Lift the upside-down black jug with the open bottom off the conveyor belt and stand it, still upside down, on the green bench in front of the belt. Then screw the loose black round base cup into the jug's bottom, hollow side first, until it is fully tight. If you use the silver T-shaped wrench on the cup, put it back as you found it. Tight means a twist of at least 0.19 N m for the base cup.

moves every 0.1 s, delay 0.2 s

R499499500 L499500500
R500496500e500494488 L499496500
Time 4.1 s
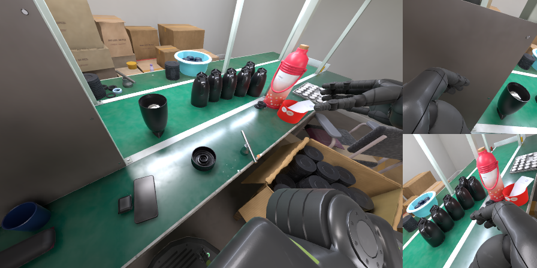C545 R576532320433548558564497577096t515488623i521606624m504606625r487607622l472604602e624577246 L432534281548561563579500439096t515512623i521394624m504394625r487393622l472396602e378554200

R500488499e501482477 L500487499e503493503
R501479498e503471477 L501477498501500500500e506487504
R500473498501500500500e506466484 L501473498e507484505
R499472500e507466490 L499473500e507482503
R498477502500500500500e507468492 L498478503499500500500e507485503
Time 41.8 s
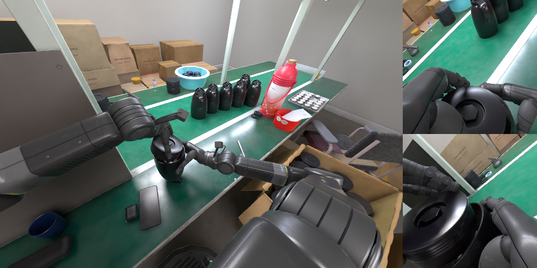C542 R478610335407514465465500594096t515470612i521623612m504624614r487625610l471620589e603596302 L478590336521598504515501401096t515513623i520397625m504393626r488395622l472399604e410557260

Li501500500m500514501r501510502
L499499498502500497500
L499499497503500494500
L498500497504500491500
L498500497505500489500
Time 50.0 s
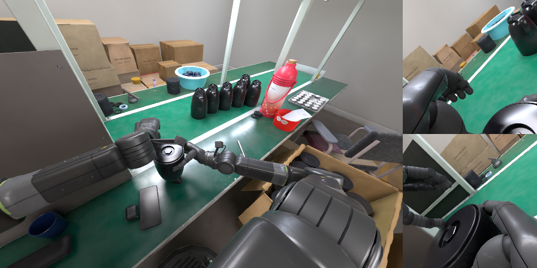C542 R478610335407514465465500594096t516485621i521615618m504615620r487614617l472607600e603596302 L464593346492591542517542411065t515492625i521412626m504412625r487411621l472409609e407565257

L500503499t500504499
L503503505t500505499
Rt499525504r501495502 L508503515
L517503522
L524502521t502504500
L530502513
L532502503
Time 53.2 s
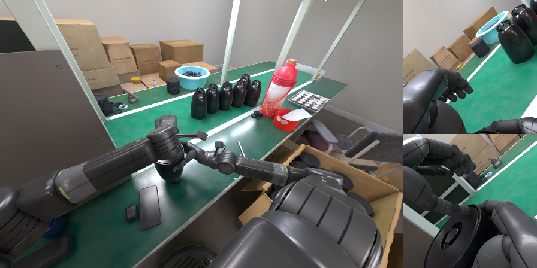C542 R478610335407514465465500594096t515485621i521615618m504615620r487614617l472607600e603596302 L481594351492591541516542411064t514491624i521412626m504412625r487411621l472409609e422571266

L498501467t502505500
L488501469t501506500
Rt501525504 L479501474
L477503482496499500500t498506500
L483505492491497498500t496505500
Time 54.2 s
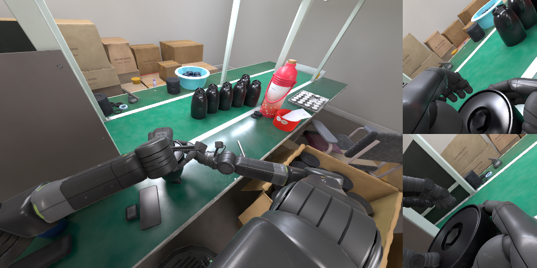C542 R478610335407514465465500594096t515485621i521615618m504615620r487614617l472607600e603596302 L477596335495597525523525406068t516495624i521412626m504412625r487411621l472409609e417573263

L496502502484495496500t499501500
L498501502488496497500t501498501
L499501500494498498500t502497501
hold
Lt501498500
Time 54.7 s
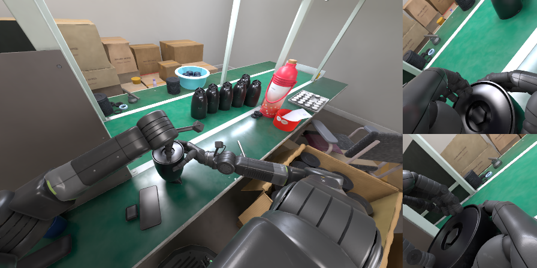C542 R478610335407514465465500594096t515485621i521615618m504615620r487614617l472607600e603596302 L476598335500600501531501405070t514497624i521412626m504412625r487411621l472409609e422571265

Rt501525504i499488504r500493503 L499499499500500500500
hold
hold
hold
Rr500492503 L500501499
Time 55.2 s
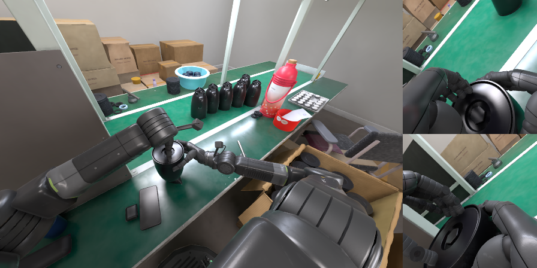C542 R478610335407514465465500594096t515485621i521615618m504615620r487614618l472607600e603596302 L476598335500600500531500405067t515494624i521412626m504412625r487411621l472409609e422572265

L500504499
L500507499
L500508499500501500500
L499509499499507500500
L499510499499515500500
L499511499499520500500
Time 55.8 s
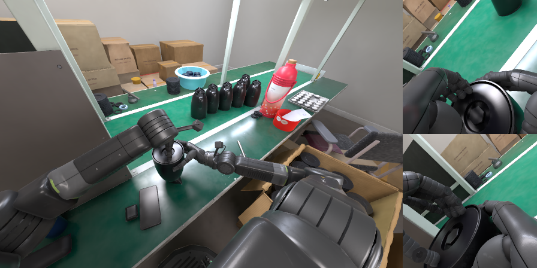C542 R478610335407514466465499594096t515485621i521615618m504615620r487614618l472607600e603596302 L476599336500600501530501405068t514495624i521412625m504413625r487411621l472409609e421572265

L499512498499522500500m501498501
L499512498499522500500
L499512498499521500500t501498501
L498512499499521500500i500499500m501497501
L498513499499521501500t501498501
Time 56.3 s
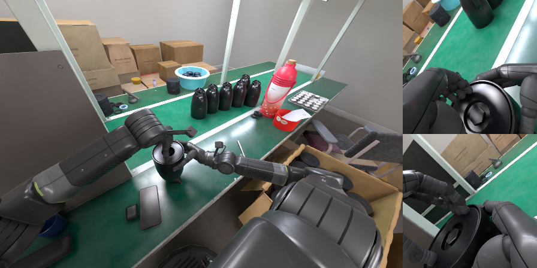C542 R478610336407514465465499594096t515485621i521615618m504615620r487614618l472607600e603596303 L476599336500600501499501400068t514496624i521412625m504413625r487411621l472409609e416573262

L498513499500522501500
L498512499500522500500t501497500
L498512499500521500500i500498500m500496501
L498512499500521500500
L498512499500521500500
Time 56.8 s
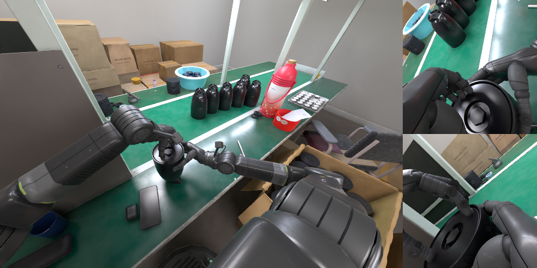C542 R478610336407514465465499594096t515485621i521615618m504615620r487614618l472607600e603596303 L476599336500600500465501406068t516496624i521412625m504413625r487411621l472409609e413574260

L498513499499522500500m500495502
L498513499499522500500t498496501
Rt501524504r501491503 L499512499500522500500m501495502
L499513499500522500500t494496500
L498513499499521500500t492496500i500501500m502495501
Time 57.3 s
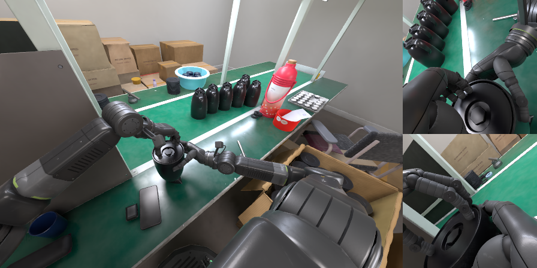C542 R478610336407514466465499594096t515485621i520615618m504615620r487614618l472607600e603596302 L476599336500600501435501424068t521495625i521411625m503413625r487411621l472409609e413574260

L497513500499518500500t492495500i500502500m501500500
L498512499499513500500t494490500i500506500m501503500
R499500500500500500500 L499500500500496500500t494486500i500508500m502504500
hold
Lt497488499
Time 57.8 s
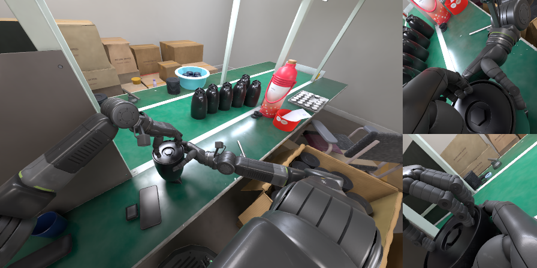C542 R478610336407514466466499594096t515485621i521615618m504615620r487614618l472607600e603598301 L476599336500600500418500442067t522495625i521413625m503412625r487411621l472409609e415573262

hold
hold
Rt498525504i500488504 L500501499t499503500i500498500m500499500
L499504499t499506500i500496500m500498500
L499507499t499508500
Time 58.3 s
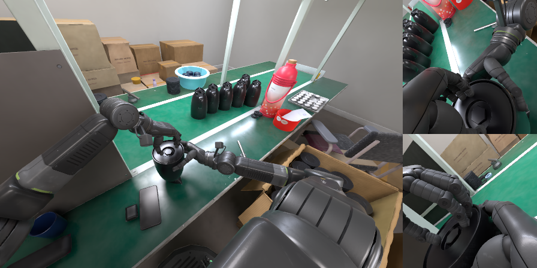C542 R478610335407514466466499594096t516485621i521615618m504615621r487614618l472607600e603597301 L476599336500600500423500436049t517482624i521419625m504415625r487411621l472409609e414573261

L499509499t499508501i500496500m500498500
L499511499500501500500t498509501i500496500
L498512499500504500500m500498500
L497513499500507500500i500497500
L497513500500508500500t499508500
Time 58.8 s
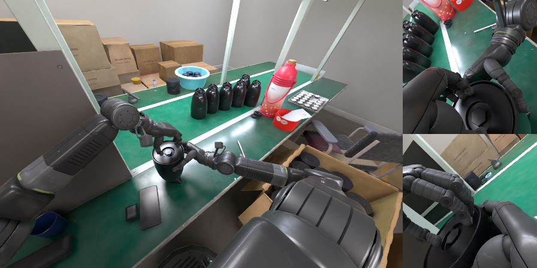C542 R478610336407514466466499594096t515485621i521614618m504615621r487614618l472607600e603597301 L476599336501600501422501437055t516485624i521415625m504414625r487411621l472409609e414573261

L497513499500508500500
L496513499500508500500
L496513499500508500500t496508501
hold
Lt495509501
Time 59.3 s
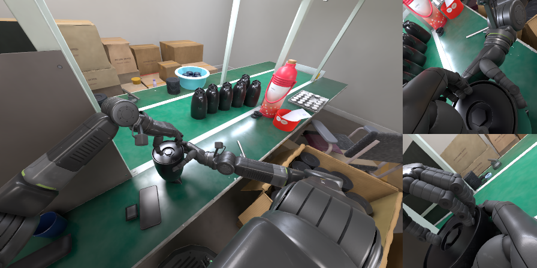C542 R478610336407514466466499594096t515485621i521614618m504615621r487614618l472607600e603598301 L476599336501600501415501447057t520485623i520413625m504413625r487411621l472409609e416573262

L496513499
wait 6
L496513499499501500500
L496514499498501502500
L496515499498502503500
L496516499498504503500
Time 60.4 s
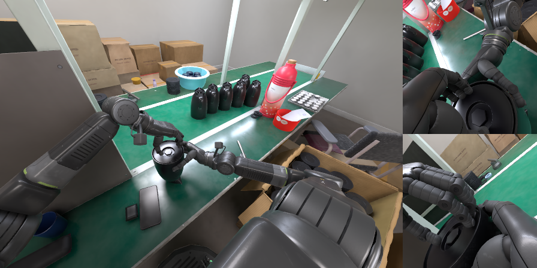C542 R478610336407514467466499594096t515485621i521614618m504615621r487614618l472607600e603598301 L477599336500600500414500449057t520485624i520413625m504413625r487411621l472409609e417573263

L496516499498507503500
L496517499498509503500
L496517498499508502500
hold
L496517498498503502500
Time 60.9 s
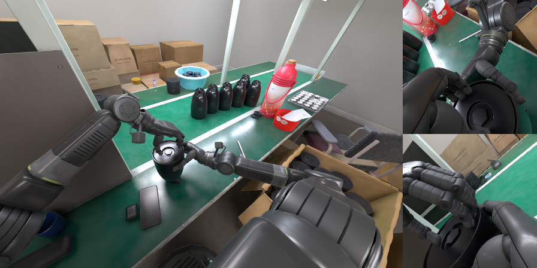C542 R478610336407514467466499594096t515485621i521614618m504615621r487614618l472607600e603598301 L477599337499600500410499456060t522488624i519412625m503413624r487411621l472409609e418572264

hold
L496516498
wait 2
Rt499515503i500492503m500496501r500495502 L496507498e498495500
Rt500502501i500499501m500499500r500499500 L496497498e495484501
Rt500499499i500501499m500501499r500501499l500501499 L495482497499500502500e490472500
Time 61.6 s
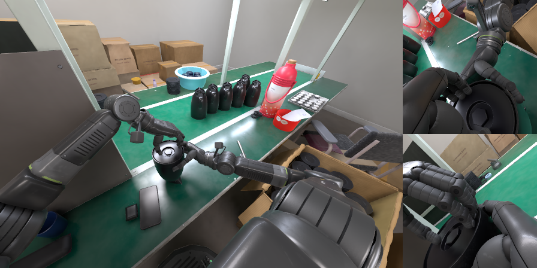C542 R478610336407514467466499594096t515485621i521614618m504615621r487614618l472607600e603598301 L477599337499600500410499457060t522488624i519412625m503413624r487411621l472409609e418571264

R500499500t500499499i500502499m500502499r500502499l500502499 L495467494501498500500t498502500i501501500m500500501e486465497
R507497502t500499499i500503498m500503498r500503498l500503498 L492463489504493498500e477472489
R508497502t499498499i500503498m500503498r500503498l500503498 L493477489504493498500t500501500
Rt499492496i500508494m500507495r500508494l500509493
Rt500487492i500511491m500509493r500508494l499512489
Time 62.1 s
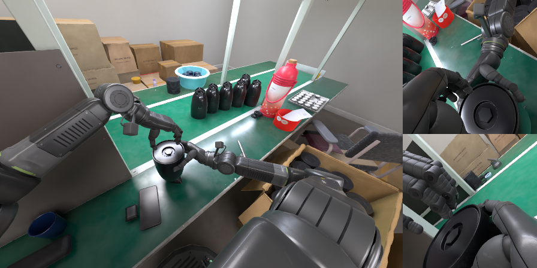C542 R480609336407514466466499594096t516482619i521617617m504617619r487616616l472610598e605594302 L474589334499600502412500452067t515494624i521412625m504412625r487411621l472409609e410560260

Ri500508494r500508494l499508492
R500499499t499495495i500503498r500505496l499504495 L500499499
R501498499t499498497i500499501 L499498497501499500500t500503500i500497500m500498500r500498500l500498499
R508497501 L495495492503494498500t500508500i500492500m500492500r500492500l500493497
R516496504t500499499 L491491487505489496500t500513500i500490501m500487500r500490500l500490496
